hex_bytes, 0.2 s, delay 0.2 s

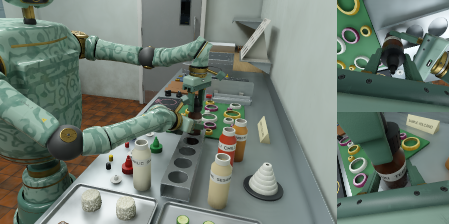R 112 420 867, 64 40 65, 71 0 -70, 52. L 110 346 866, 0 100 0, -69 0 -72, 46. Base. Camera 1387, 1 39 92, 100 -2 0

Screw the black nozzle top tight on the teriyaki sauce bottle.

8008008008008008009297FA801804804805AA77B3800800800
